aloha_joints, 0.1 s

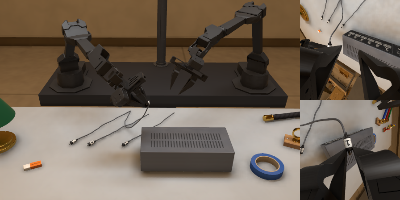R joints 29 39 55 41 72 20, 512 -76 982, -8 67 -74, 2 74 67, 13. L joints 46 21 79 11 46 35, 439 39 1005, 30 -50 -81, 17 87 -47, 36. Camera 1416 -50 1516, -87 -1 -50, -1 100 0
[0.803, 0.362, 1.372, 0.187, 0.808, 0.618, 0.55, 0.503, 0.686, 0.957, 0.715, 1.263, 0.353, 0.19]

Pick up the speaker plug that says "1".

[0.803, 0.371, 1.401, 0.188, 0.708, 0.613, 0.55, 0.565, 0.726, 0.905, 0.729, 1.244, 0.347, 0.12]
